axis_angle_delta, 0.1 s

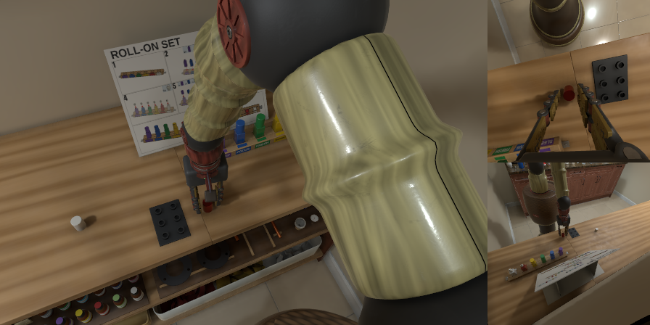R 375 351 40, -1 0 -100, -55 84 1, 38. Base. Camera 11 172 796, 55 14 -82, 33 -94 6

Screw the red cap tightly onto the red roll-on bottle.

position: -0.1 0.0 -0.5; rotation: 0.60 -0.80 0.05 0.3; gripper: 1.4
base: 0.0 0.0 0.0
